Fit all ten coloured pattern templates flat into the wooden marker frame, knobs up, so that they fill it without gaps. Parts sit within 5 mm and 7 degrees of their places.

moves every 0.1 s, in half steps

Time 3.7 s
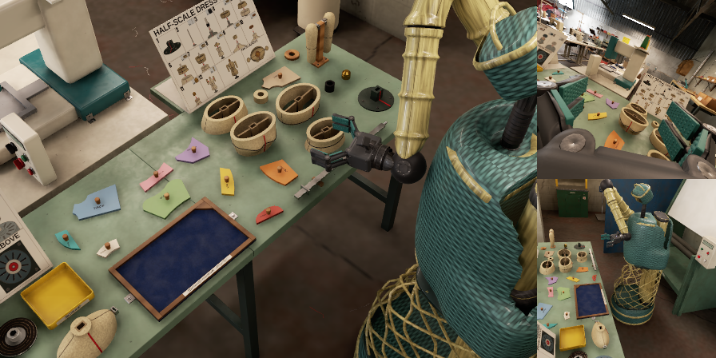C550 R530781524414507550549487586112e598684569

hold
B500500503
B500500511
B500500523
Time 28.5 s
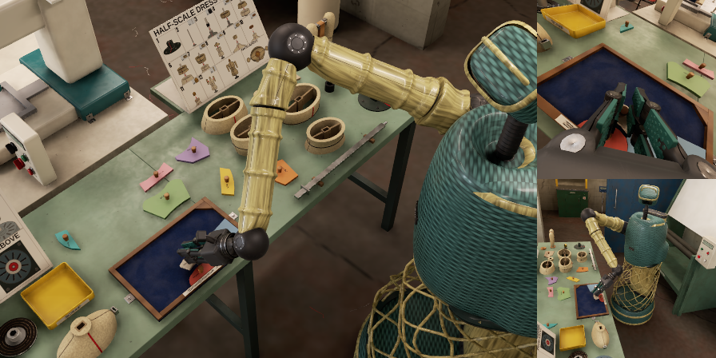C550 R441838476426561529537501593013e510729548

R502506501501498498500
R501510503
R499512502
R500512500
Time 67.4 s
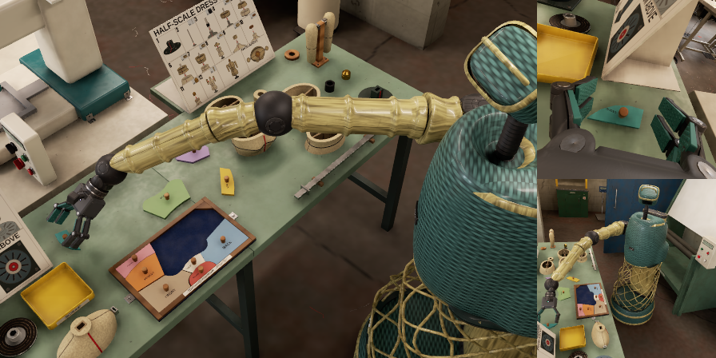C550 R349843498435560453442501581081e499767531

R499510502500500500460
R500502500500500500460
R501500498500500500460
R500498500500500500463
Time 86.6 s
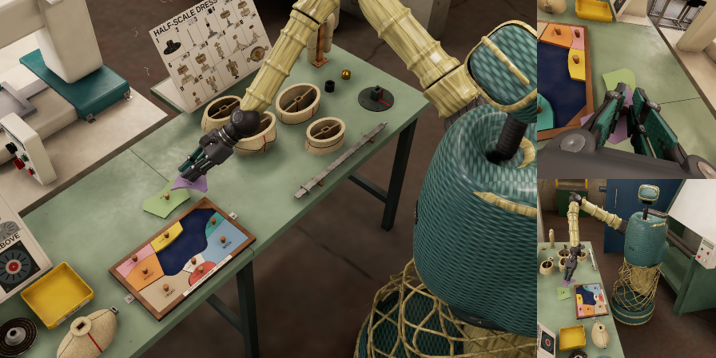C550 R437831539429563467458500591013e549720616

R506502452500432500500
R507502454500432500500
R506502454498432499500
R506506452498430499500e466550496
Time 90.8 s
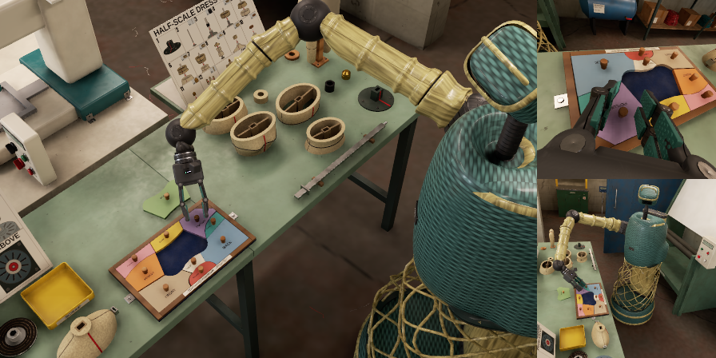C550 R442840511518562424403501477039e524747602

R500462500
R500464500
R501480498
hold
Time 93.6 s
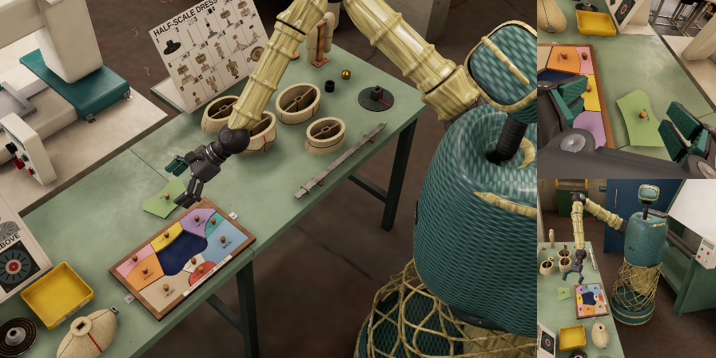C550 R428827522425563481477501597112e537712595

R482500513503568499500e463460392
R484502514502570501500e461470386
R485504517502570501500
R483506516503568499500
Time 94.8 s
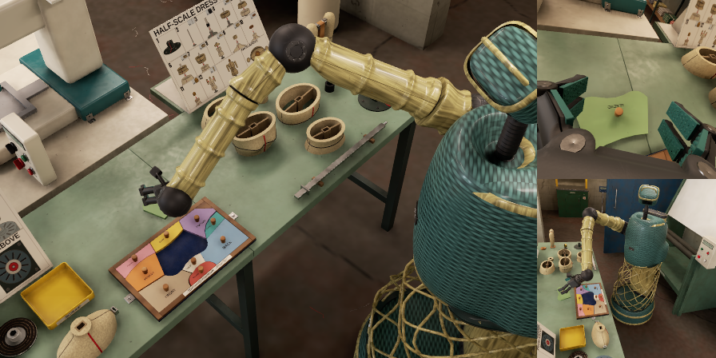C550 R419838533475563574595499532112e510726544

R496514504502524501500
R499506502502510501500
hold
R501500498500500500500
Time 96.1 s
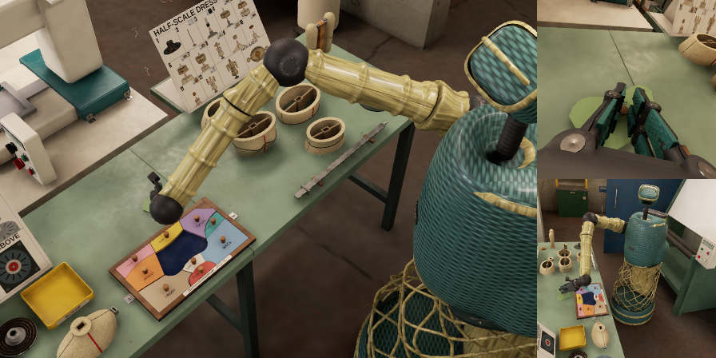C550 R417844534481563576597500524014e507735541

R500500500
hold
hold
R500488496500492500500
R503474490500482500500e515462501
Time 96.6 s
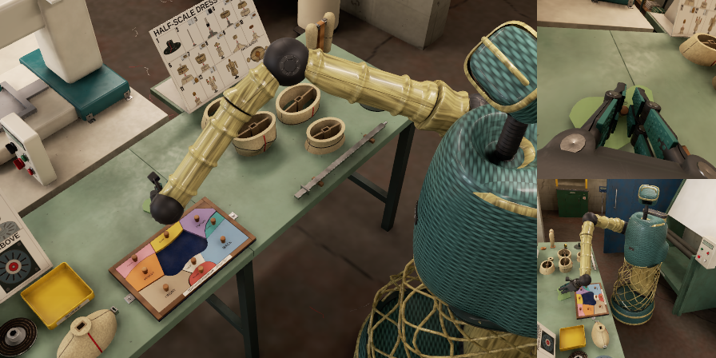C550 R417844534479563575596500526013e507733542

R505452482500466500500
R505436473500450500500
R505428469500440500500
R506432467500434500500
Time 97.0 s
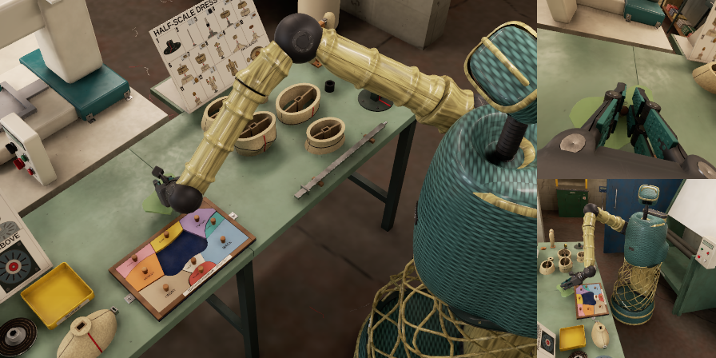C550 R418831529455562564582500557013e515717546

R507448463500432500500
R509466464498432499500
R508484466498432499500
R509496464500432500500
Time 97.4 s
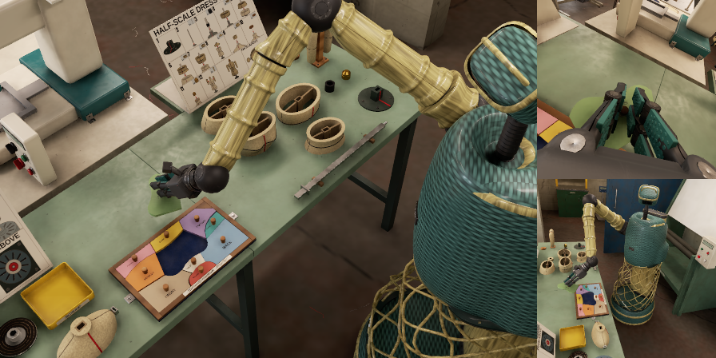C550 R420823521429562534543500590013e525705558

R510502462500432500500
R508500462500432500500
R509500464498430499500
R510502467498430499500
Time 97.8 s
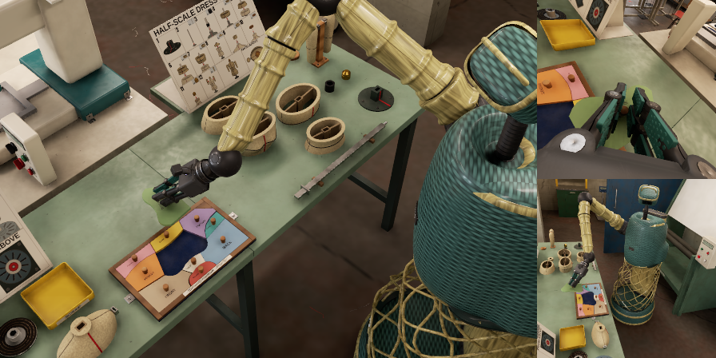C550 R422823512422562496494499600014e530706574

R510502467498432499500
R509500464498432499500
R509500464499430502500
R513502466500430500500
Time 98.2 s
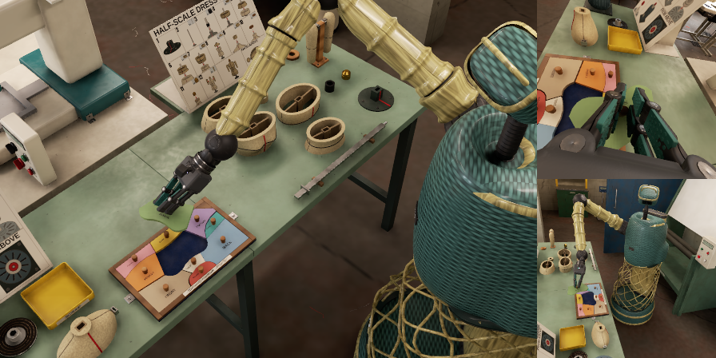C550 R425823503434562458445499584014e532714590

R512502468498432499500
R511502465498432499500
R511510465500432500500e473564518
R513520466500432500500e464570504
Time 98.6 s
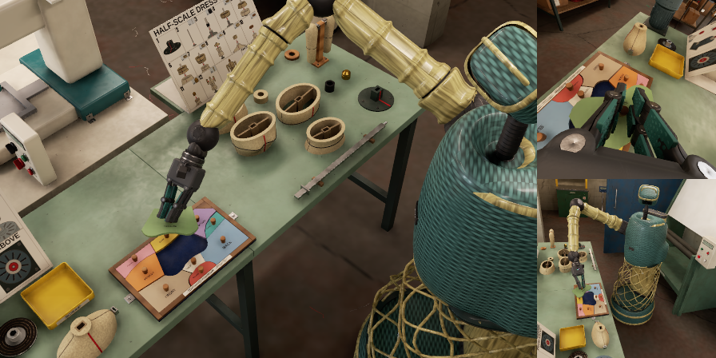C550 R428824496464562431411499546014e529724595

R512536468500432500500
R513546466498432499500
R512552468498436499500
R510550471500444500500
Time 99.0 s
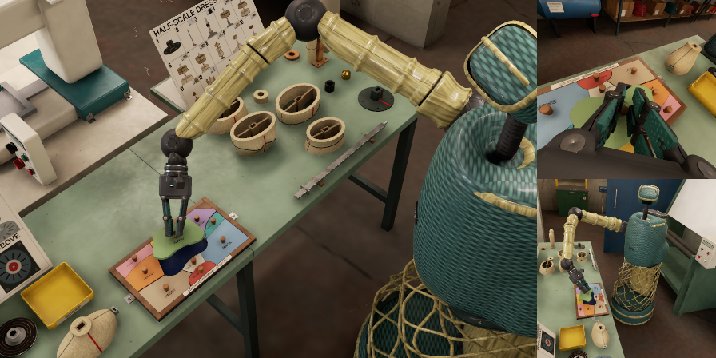C550 R431832489502562422400499497014e519740590

R507538477500460500500
R505526485500476500500
R503512495500490500500
hold
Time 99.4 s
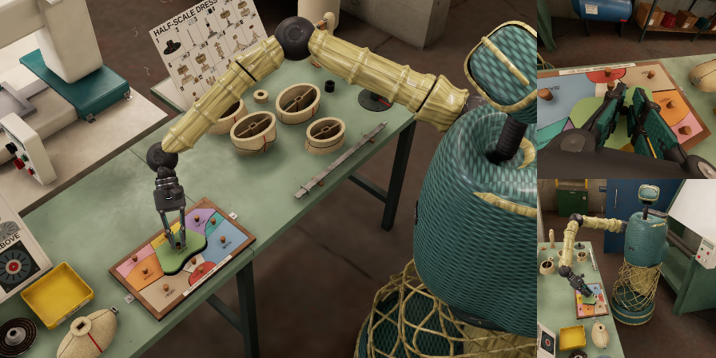C550 R432838486518562424403499477014e513748583

hold
hold
hold
R504498497501498498500
R504498496
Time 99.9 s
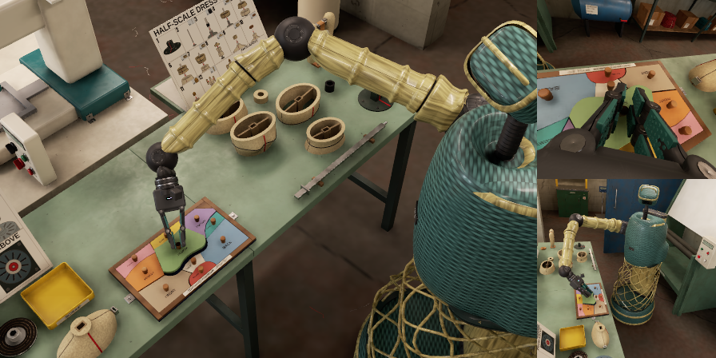C550 R432838485519562424403500476014e513748582

R503500495
R501504498
R500508500
R500510500
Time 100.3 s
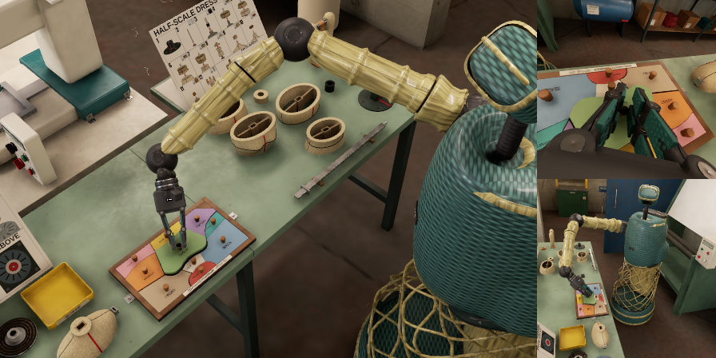C550 R433839485519562424403500476014e513748582

R501510498
R500510500
R500512500
R500512500
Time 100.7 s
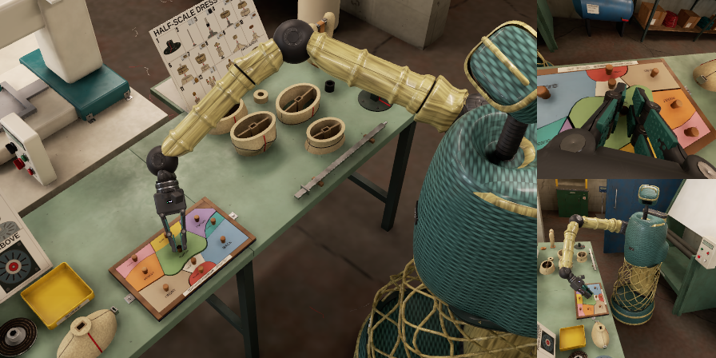C550 R433842485519562424403500476014e512749582

R501510498e498512504
R500500500
hold
hold
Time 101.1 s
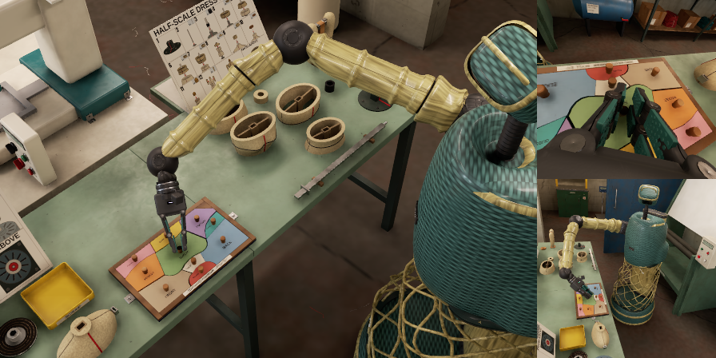C550 R433842485519562424403500476014e512750582

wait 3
R501498498501500498540
R501496498501500498540
R501496498500500500540
R500494500500500500540
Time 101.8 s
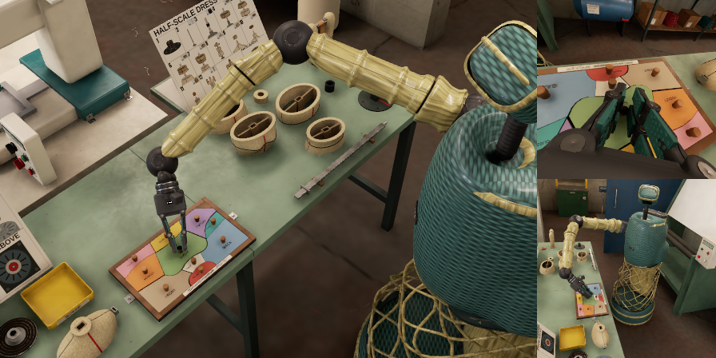C550 R433842485519562424403501476014e512750582

R500490500500500500540
R499482502501500498540
R499462506501500498540
R495440513500500500540
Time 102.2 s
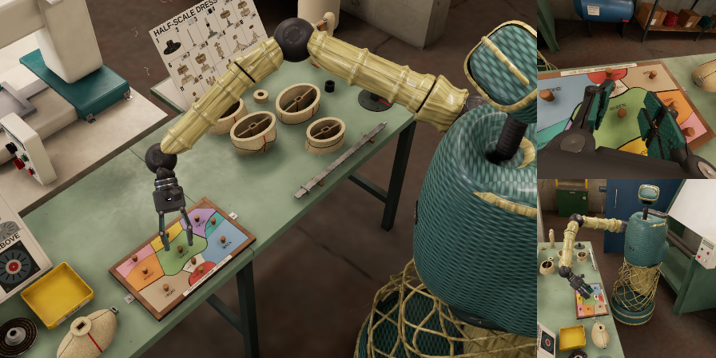C550 R433837486520562424403502476057e513747582

R492426529500500500540
R487420547500500500540
R481418569500498500519
R477420585
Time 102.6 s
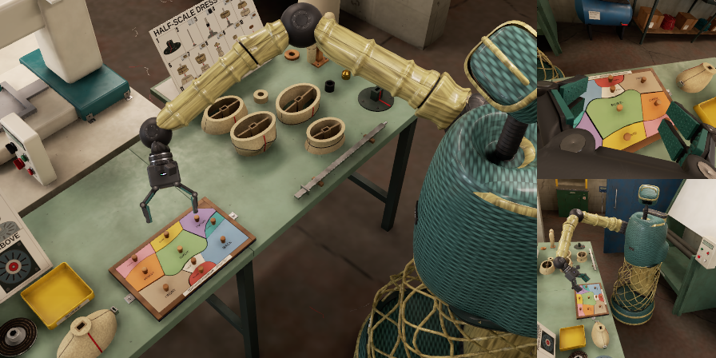C550 R430820496520562424403501476112e518738586

R474426596
R474434601
R480452580
R485470553501500498500e507502513
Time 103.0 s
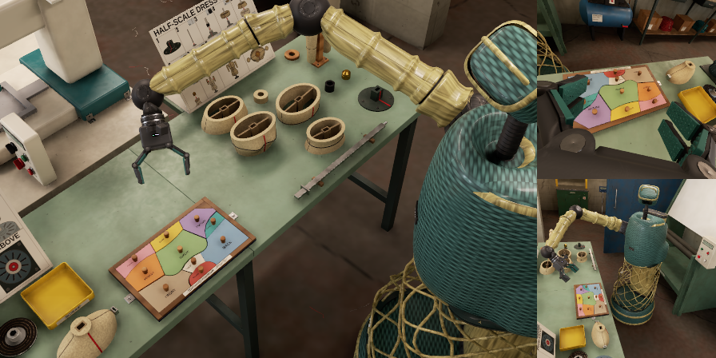C550 R425806516520562424403501475112e522734592

R493488523
hold
R501500498
hold
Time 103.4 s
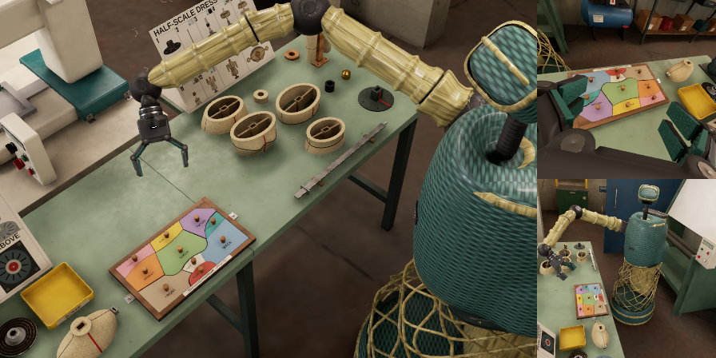C550 R424804519520562424403502475112e523734592

hold
hold
hold
hold
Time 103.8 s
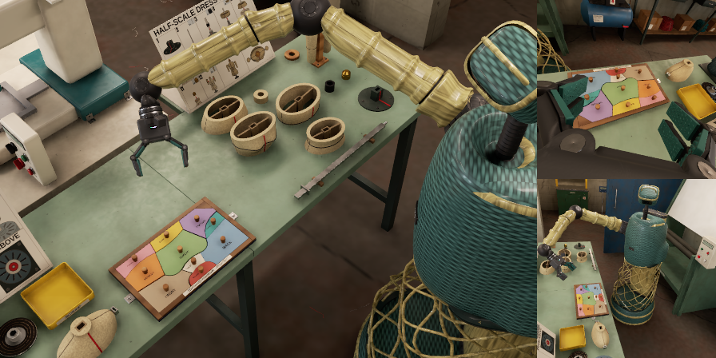C550 R424804519520562424403502475112e523734592

hold
hold
hold
hold
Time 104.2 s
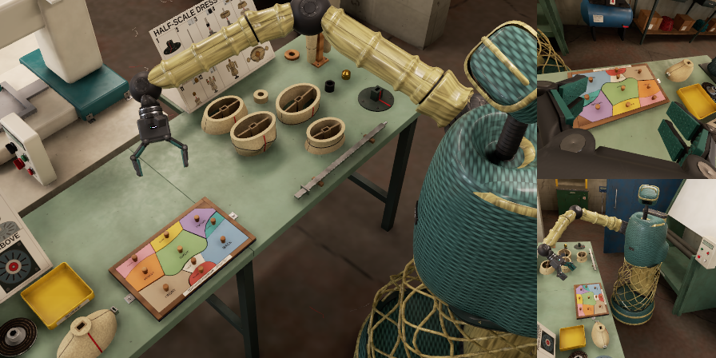C550 R424804519520562424403502475112e523734592

done
